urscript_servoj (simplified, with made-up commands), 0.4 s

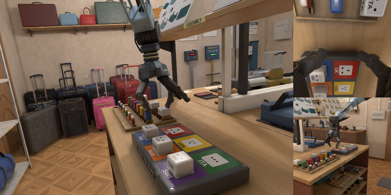R joints 56 86 52 94 89 -51 -123, 699 -228 114, 4 -3 -100, 94 -34 4, 64, tips 0 -44 175, 30 117 164, 0 43 178, -30 118 163. Torso joints 880. Camera 247 -771 304, 58 78 -21, 79 -61 -9
servoj([0.9817, 1.4946, 0.9129, 1.6395, 1.5587, -0.8950, -2.1450])
rq_move(148)
set_thumb([0.000, -0.044, 0.175])
set_index([0.030, 0.117, 0.164])
set_middle([0.000, 0.043, 0.178])
set_ring([-0.030, 0.118, 0.163])
set_torso([0.880])

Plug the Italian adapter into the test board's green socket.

servoj([0.8225, 1.5558, 0.9654, 1.4549, 1.6162, -0.9540, -2.1690])
rq_move(145)
set_thumb([0.000, -0.046, 0.175])
set_index([0.030, 0.124, 0.157])
set_middle([0.000, 0.043, 0.177])
set_ring([-0.030, 0.124, 0.158])
